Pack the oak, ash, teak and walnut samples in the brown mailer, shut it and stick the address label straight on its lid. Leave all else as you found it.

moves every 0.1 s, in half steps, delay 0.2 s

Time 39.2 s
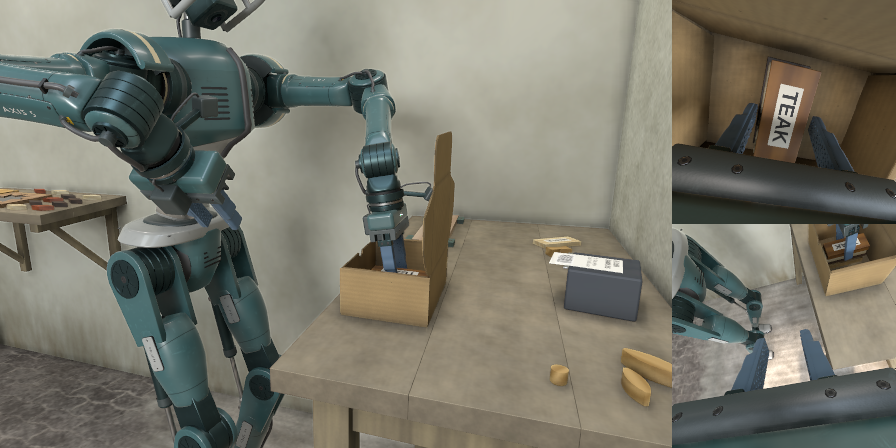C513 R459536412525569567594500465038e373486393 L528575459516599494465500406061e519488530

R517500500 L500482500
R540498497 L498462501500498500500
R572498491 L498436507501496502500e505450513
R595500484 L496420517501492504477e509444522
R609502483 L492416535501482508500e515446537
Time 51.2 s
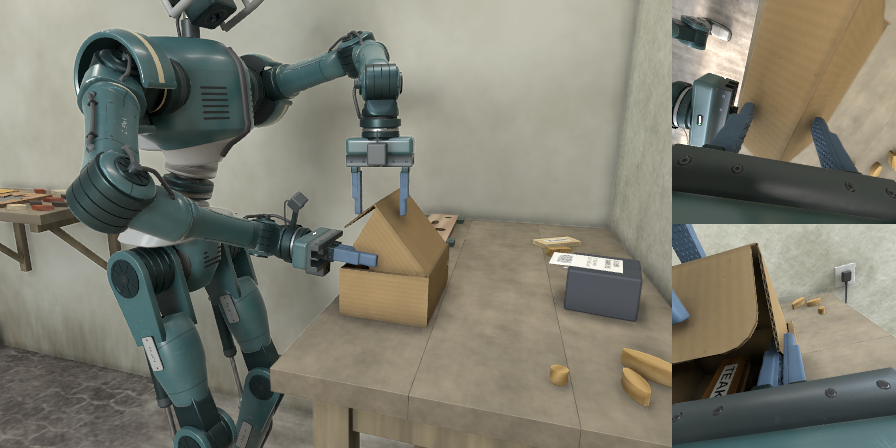C513 R516559437592510463463501407002e428523400 L520544452501600499597499476067e514470525

L510522503
L507514502501500502500
hold
L505508502
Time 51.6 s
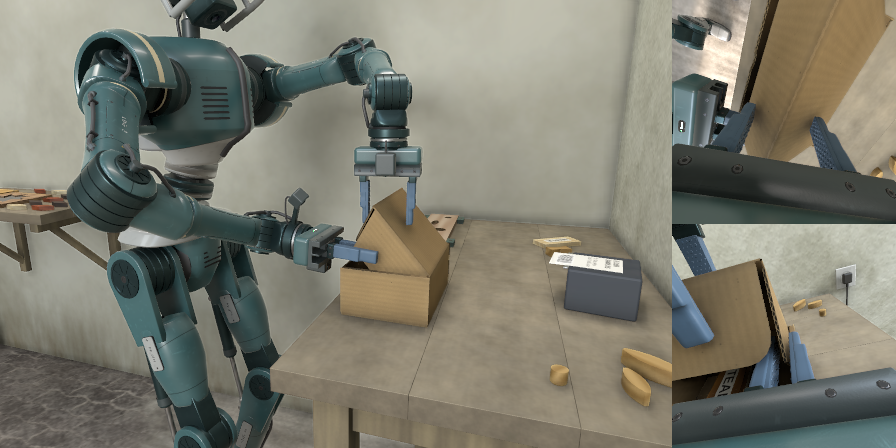C513 R517557437592509463463501407013e428523400 L522547452500600500597500476065e514473524

hold
hold
R488502503
R472502506
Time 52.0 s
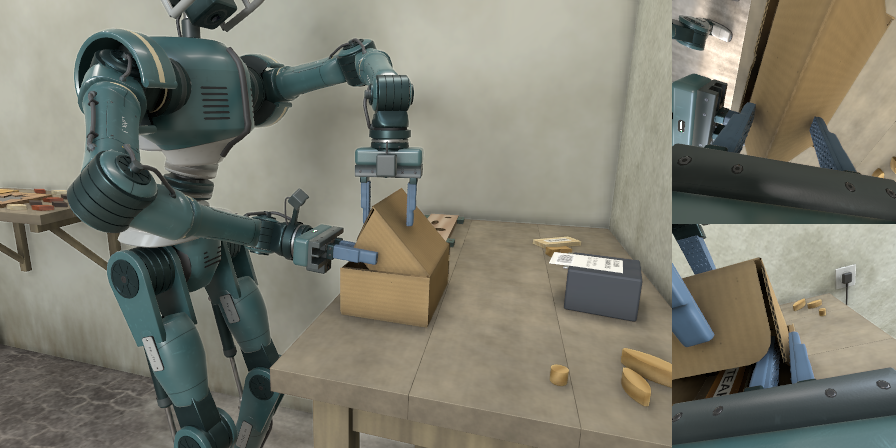C513 R517558437592509463463501407013e428523400 L522547452499600500597501476065e514473524

R446502510e476500492
R423500513e465498488
R426492497 L505506502501498504500
R443486475 L503510503503498512500
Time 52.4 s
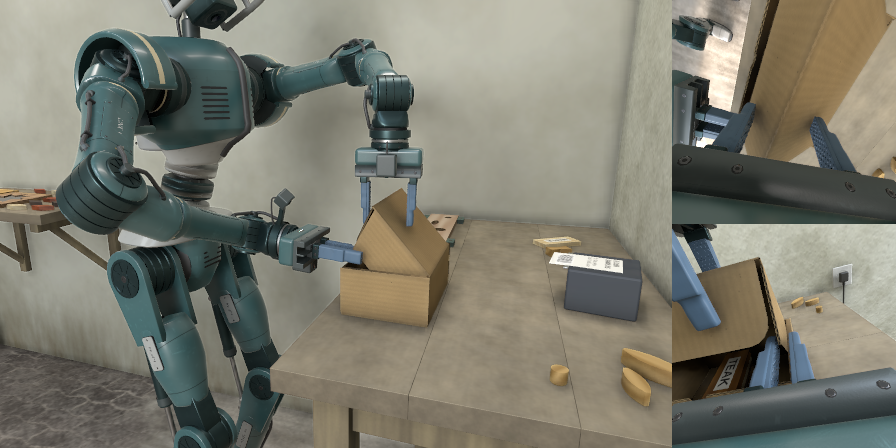C513 R506558439593509463463501407014e423523398 L522547452499600500597501476065e514473524

R459478450 L503512503
R473472436 L497518503
R485472439 L493524505500500494500
R491482456e466462483 L491528504496500484500
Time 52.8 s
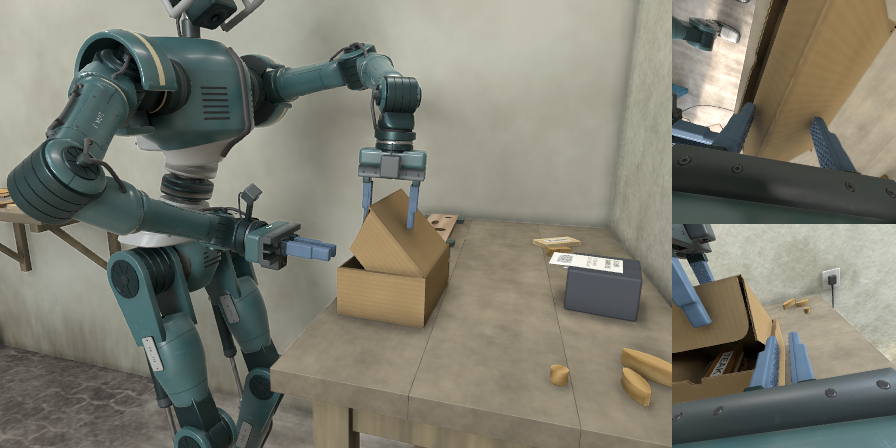C513 R496553431592509463463501407013e410516393 L522548452494600501597506477065e514475523

R497492475 L493530503494500479500
R500498489 L492530501493500477500
L492530501494500479500
L494528500494500485506
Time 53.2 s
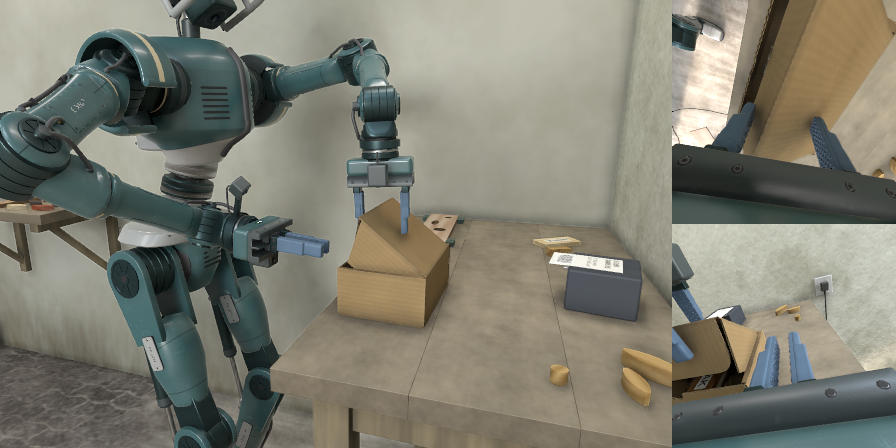C513 R495550425592509463463501407013e405511390 L520553453509600498597491476065e514472524

L492528501
L490528502498500501522
L488524503501500508500
L489518504503500514500
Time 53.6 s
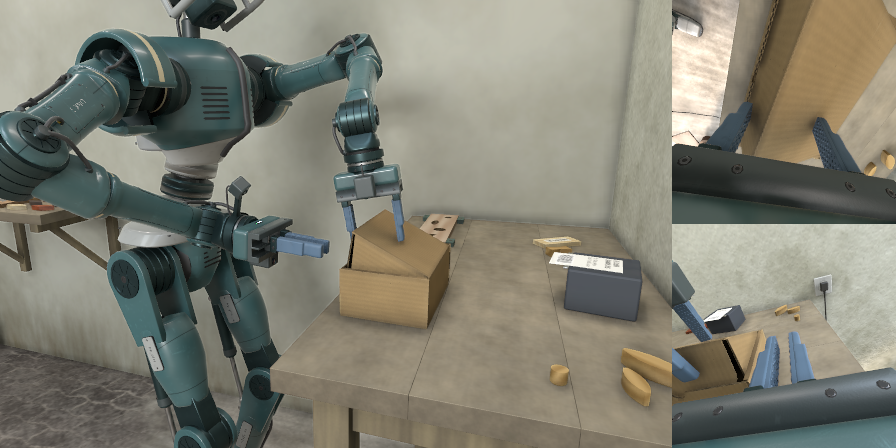C513 R495550424592509463463501407013e405511391 L518557453517599496596483477081e513471523

L487516505504500520500
L483512505505500524510
L483510505506500528500
L486506503505500528507
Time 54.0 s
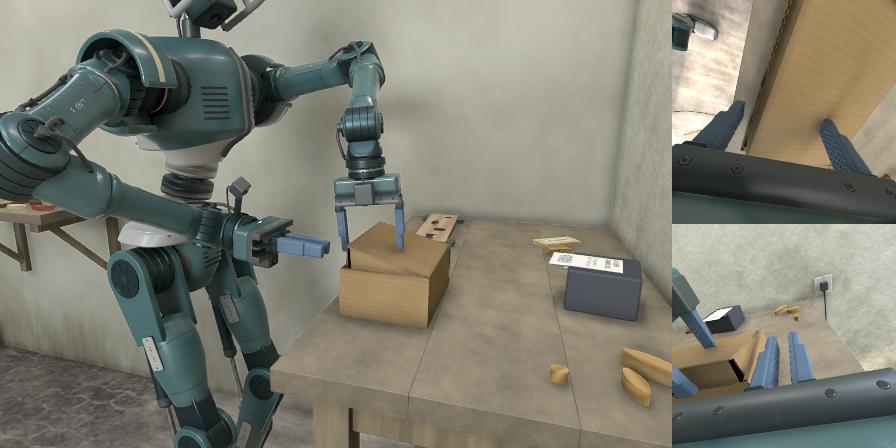C513 R495550424592509463463501407013e406511391 L515560454504600500597496476097e514476523

L486508503505500528500
L491506504506500526500
L493506503506500521500
L494504502504500516500
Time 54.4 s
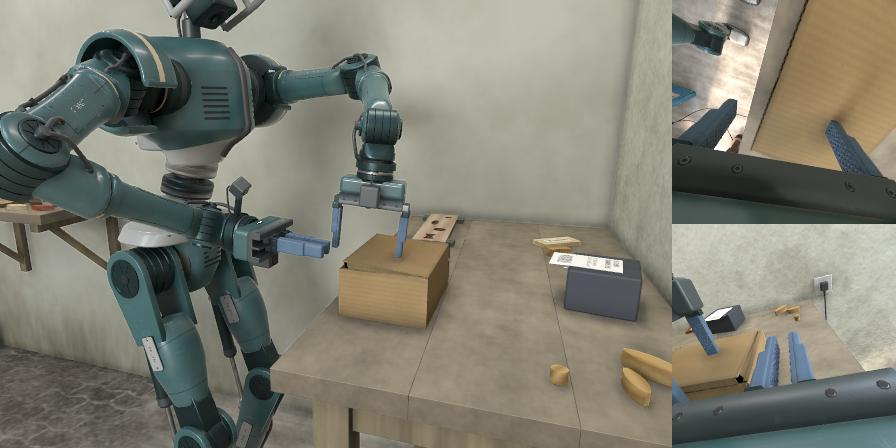C513 R495551424592509463463501407013e406511391 L513560454488599503596512477105e515481524

L496504501502500510500
hold
hold
hold
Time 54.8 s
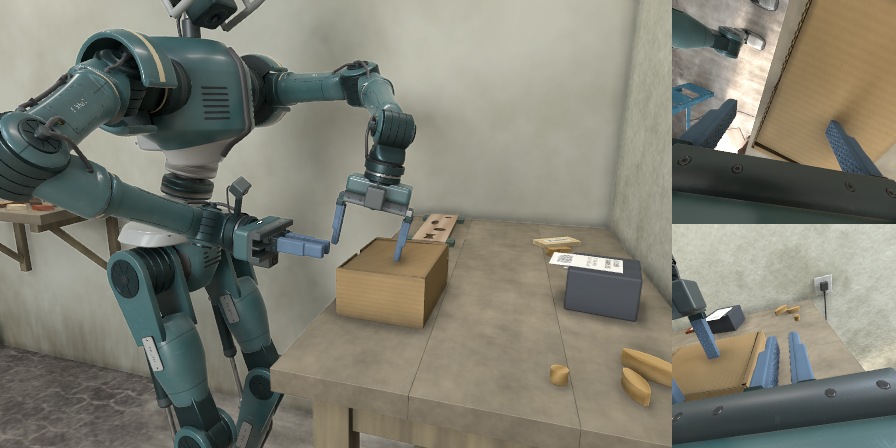C513 R495550425592509463463501407013e406511391 L513560455479598505595522477104e515484523

hold
R502500499
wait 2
R499500498
hold
R500500500500500500487
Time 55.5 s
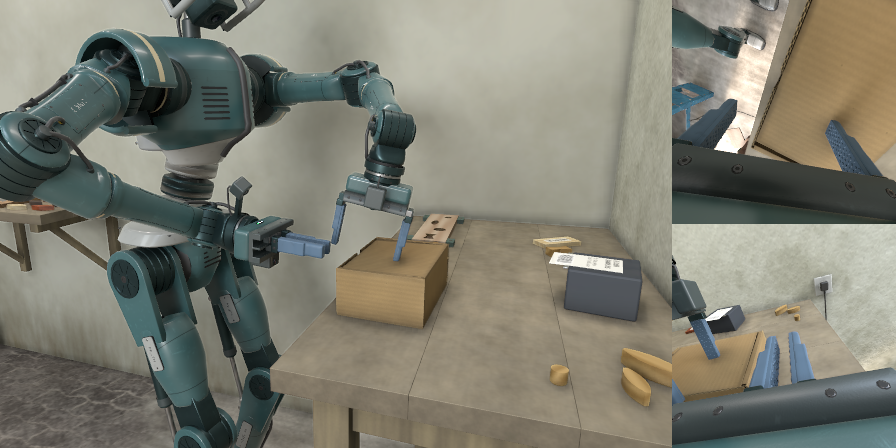C513 R495550424592509463463501407013e406511391 L513560455479598505595521477104e515484523

R502504495505498507500 L496492501
R503508486512498519500 L496476501501500504460
R502514467520496535500 L503458512501492504460
R501522452528494549500 L508450527500484506460
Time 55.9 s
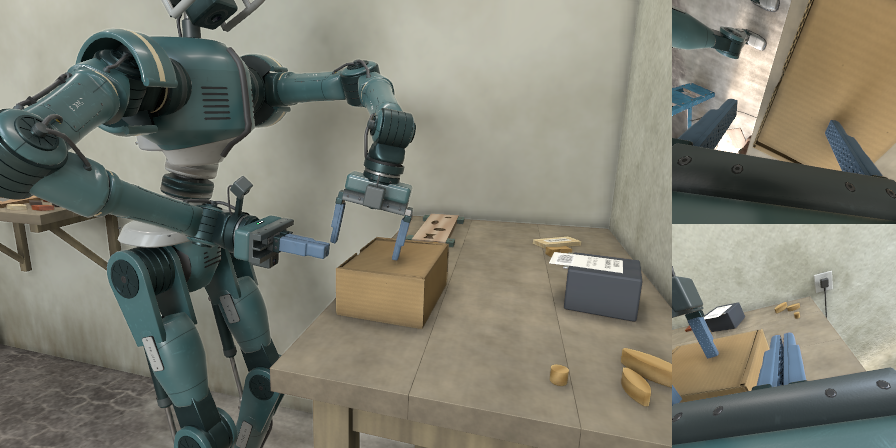C513 R495551423592513464463502407000e405510390 L512559455478597505595522477104e515484523

R499524442529492553500 L514460548500474511460
R497520443527492547500 L520482563501464513460e538476575
R498520441525494542500 L525494570500456517460
R498518441523496538500 L530496572499450520500
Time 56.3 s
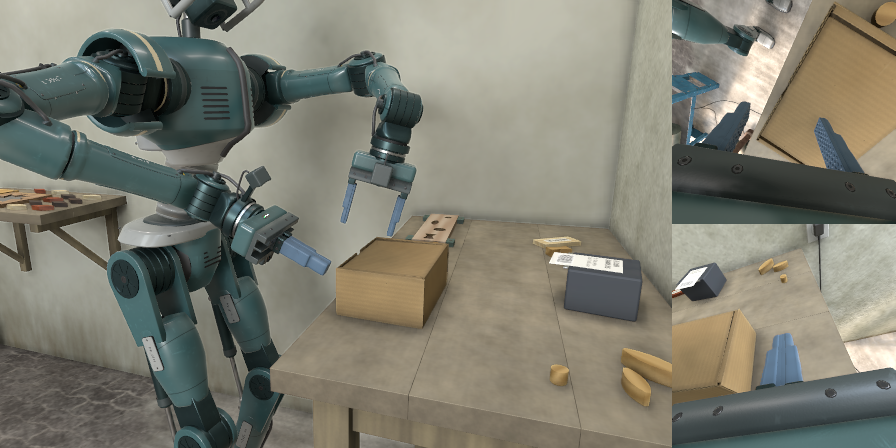C513 R496556412582552475467508406000e393496388 L515551464471596501596529494068e521478535

R499516442522496534500 L536496570497444520500
R498514441520496535500 L540494564495440521500
R498514439520496535500e521476494 L543490554492438523500
R501514437520496535500 L548488546489436521500
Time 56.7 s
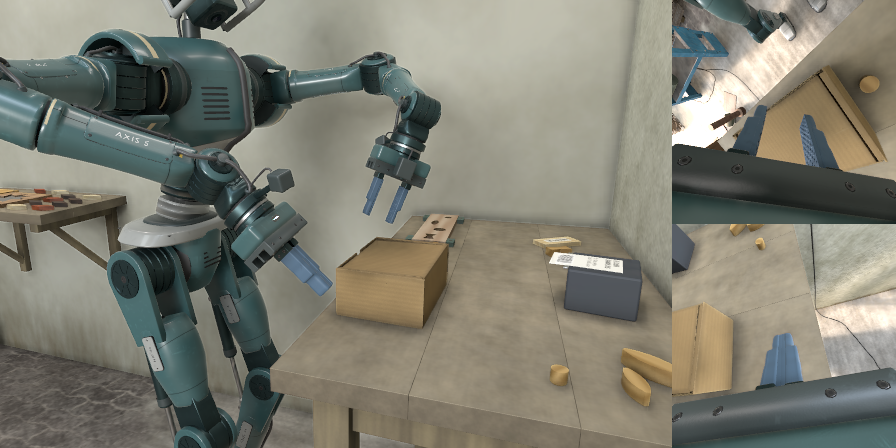C513 R496559401568572486467513406000e391492388 L521550477461591488588540526037e527477551

R508512439522494539500 L554486535486434520500
R514508447526494544500e572500498 L560486526484432519500
R530496478529492547500e599500500 L564486516481430516500
R540488514529492547500 L567488506477428513500
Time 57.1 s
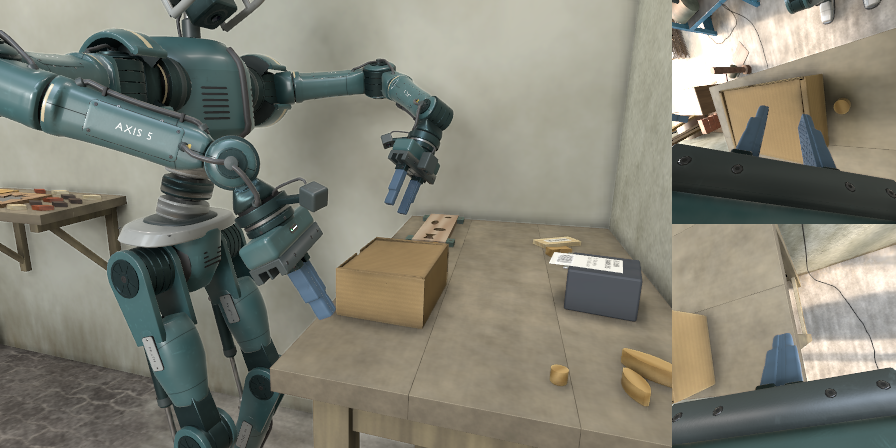C513 R497561386542590503466519408000e403488387 L533547486462581456554558561037e529480577

R546476553523494536500 L575488494475424512500e488502556
R544476579514498525500 L583492487471420509500
R540476596508498514500 L586494477471420503500
R536476604504500509500e550482517 L583500470472424500500
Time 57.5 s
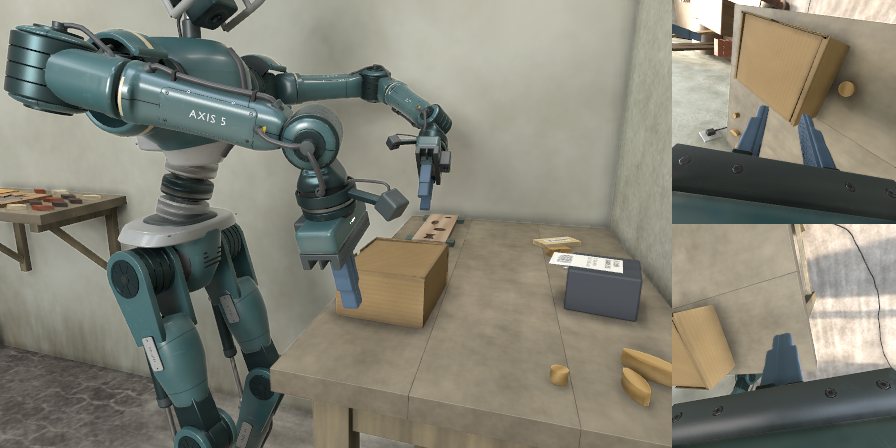C513 R506557395516597520464525410000e424487389 L549544486488568428511573567037e527481589

R534478605502500506500e548480518 L578504463473428496500
R533478601503500503500e543484517 L575510462474432493500
R531480602e547488520 L579514461477432490500e503444364
R532478604503500501500 L587518458479430485500e500492358
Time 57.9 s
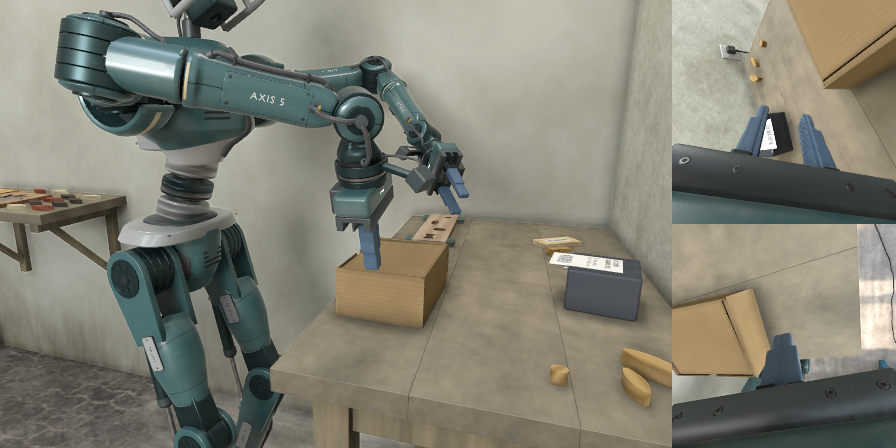C513 R513553414512597522463525410000e432484392 L564545480526555420483584552037e527475584

R529480601 L587528458482428481500e500544373
R525482591 L578534457484432481500e498580396
R518486568501500502500 L555532466490448485500e495584427
R514488546 L534522476494464490500e494570451
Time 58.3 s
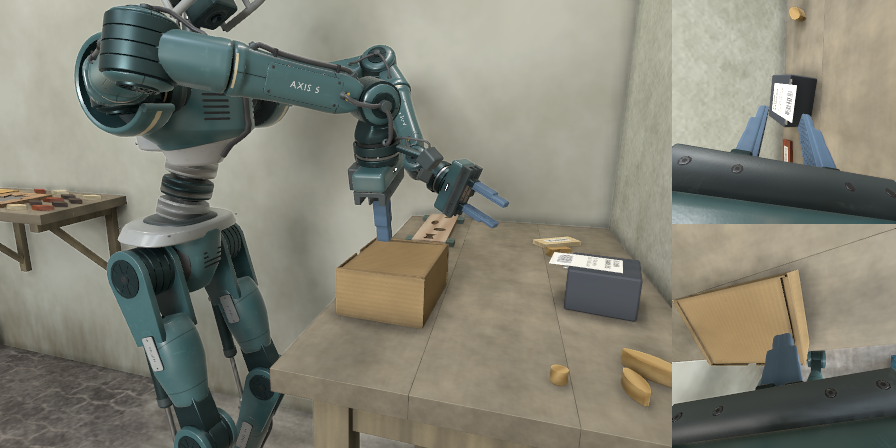C513 R519548438510597524463526411000e445480398 L583551470571536440472593523037e528478553

R507496523 L516512487498482494500e495538476
L504504494499494498500e497514493
hold
hold
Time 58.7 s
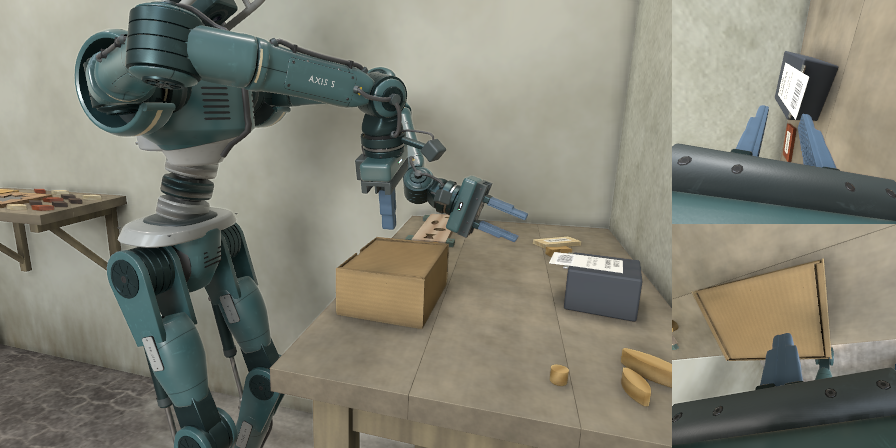C513 R521547444510597524463525411000e448480400 L588554467582531452474595515037e527487547

R500500500 L508516493e498522501
L518530486e497548497
L533546481e490572491
L544550476e481584479
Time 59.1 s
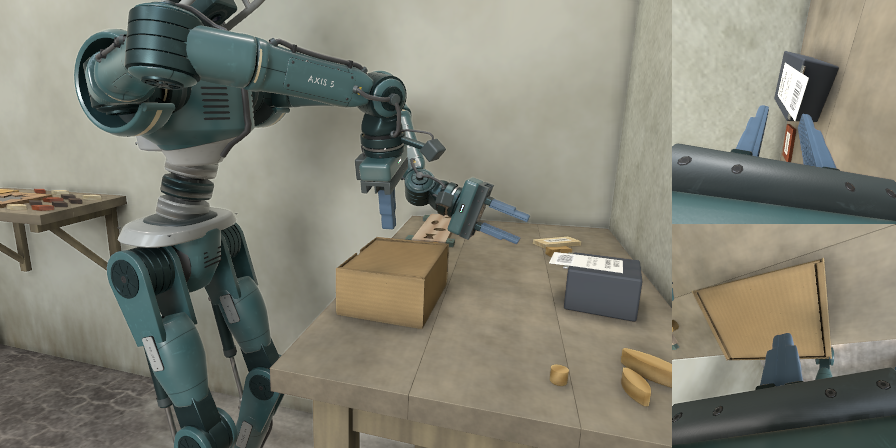C513 R521547444510597524463526411000e448479400 L589556466582531452473595515037e527489547

L548544475e474576467
L544526476e472556462
L531510481e477536468
L519504488e483522479
